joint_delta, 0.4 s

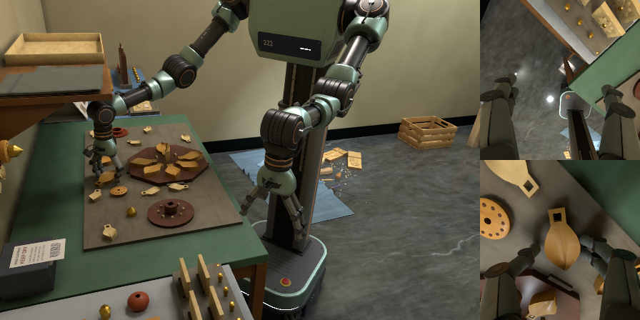R joints 34 21 42 17 -78 72, 555 -442 30, 0 0 -100, 5 -100 0, 60, tips 0 -39 145, 12 38 146, -12 39 146. L joints 50 0 48 0 -98 90, 656 237 191, 0 0 -100, 0 -100 0, 126, tips 0 75 145, 12 -74 147, -12 -74 147. Torso joints 802. Base. Camera 1312 516 720, -77 -44 -47, -52 85 5

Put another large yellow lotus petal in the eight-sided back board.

R498500502500501501501t500500500i500500500m500500500 L500500501500500500500 B500500500
